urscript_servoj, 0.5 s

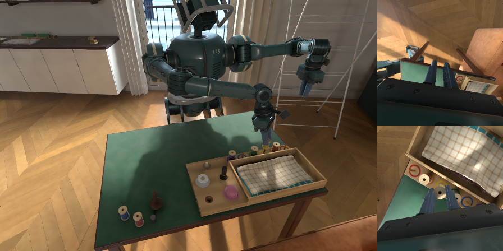R joints 97 -10 -101 70 -90 67 38, 474 173 88, 21 20 -96, 69 -73 0, 25. L joints 110 93 -91 119 98 -106 -62, 320 424 184, 1 1 -100, 100 1 1, 16. Torso joints 287. Base. Camera 1037 -274 666, -78 16 -61, 23 97 -3
servoj([1.6846, -0.1787, -1.7690, 1.2138, -1.5703, 1.1692, 0.6622]) # right
rq_move(198) # right
servoj([1.9123, 1.6178, -1.5849, 2.0844, 1.7102, -1.8563, -1.0774]) # left
rq_move(218) # left
set_torso([0.287])
set_base([0.000, 0.000, 0.0000])

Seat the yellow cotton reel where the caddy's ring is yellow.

servoj([1.6676, -0.1835, -1.7833, 1.2120, -1.5837, 1.1533, 0.6690]) # right
rq_move(202) # right
